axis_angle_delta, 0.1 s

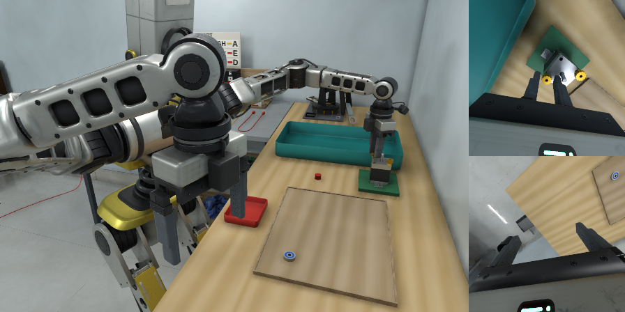R 462 -257 1099, 0 0 -100, 0 100 0, 110. L 403 556 906, 0 0 -100, 72 -70 0, 27. Base. Camera 732 -503 1369, -60 68 -42, 75 66 -3

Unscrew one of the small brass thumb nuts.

right position: 0.0 0.0 0.0
left position: 0.0 0.0 0.0; gripper: 0.2
base: 0.0 0.0 0.0
